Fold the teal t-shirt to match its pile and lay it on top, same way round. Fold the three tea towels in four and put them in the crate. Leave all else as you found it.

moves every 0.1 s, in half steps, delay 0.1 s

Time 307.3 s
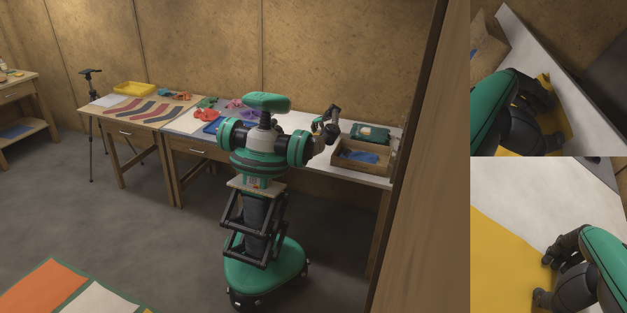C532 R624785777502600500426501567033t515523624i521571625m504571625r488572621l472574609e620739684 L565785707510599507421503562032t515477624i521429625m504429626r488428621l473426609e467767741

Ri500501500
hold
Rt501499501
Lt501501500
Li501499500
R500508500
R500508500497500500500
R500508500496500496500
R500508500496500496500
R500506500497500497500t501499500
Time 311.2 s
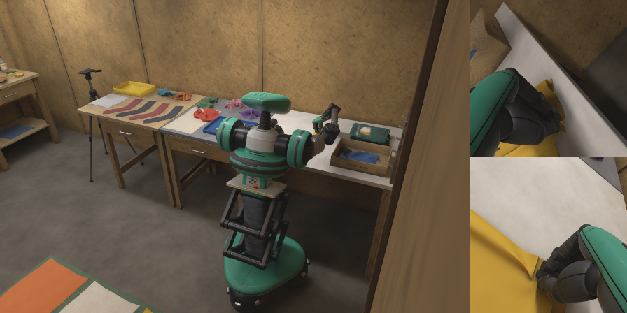C532 R624785776503600498426504567000t515539625i521547624m502550626r488547621l472549609e619738684 L565785707510599508421503562000t513461625i521450625m502452626r488453621l472451610e467767741

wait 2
R506504497 L500500500
R507498496 L501494499
R510490493m503491495 L504486499
R511480489i497484492 L506478497
R511472489 L506474494
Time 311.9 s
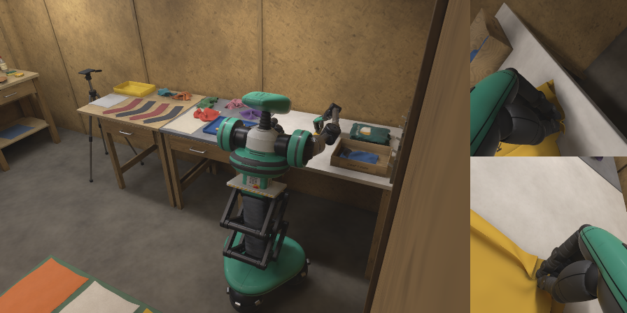C532 R626783775503600498426504567000t515540625i522547625m502549625r488547621l472549609e621738683 L565783707509599508421502562000t513460625i522450626m502452626r488453622l472451610e469766742

R511472489 L504474493
R507478493 L504478496
R506486494 L504484499
R503492497
hold
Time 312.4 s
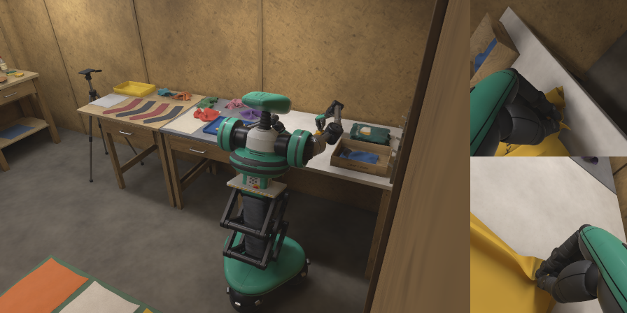C532 R628778773503600498426504567000t515540625i522547625m503549625r488547621l472549609e623736682 L566778706509599508421502562000t513460625i522450626m502452626r488453622l472451610e472764743

hold
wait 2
R506492494 L503492497500502500500
R511484489500502500500 L506484494499504501500
R520474483500504500500 L510474493499506501500
R524470479500506503500 L513468490497508500500
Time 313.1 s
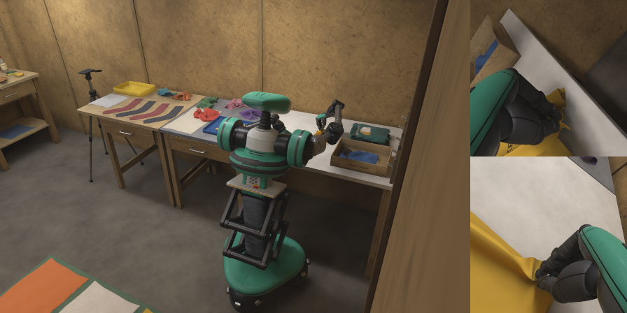C532 R629776772503600498426504568000t515540625i522547625m503549625r488547621l472549609e625736680 L567776705509599507423502563000t513460625i522450626m502452626r488453622l472451610e475763744

R528466477500506503500 L516466487497508500500
R528468477499506501500t505530485i497484492m502489495 L517468489497508500500
R527468476500504500500 L517472489499508501500
R530470473500506500500 L517472489499508501500
R531472474500506500500 L517474486499506501500
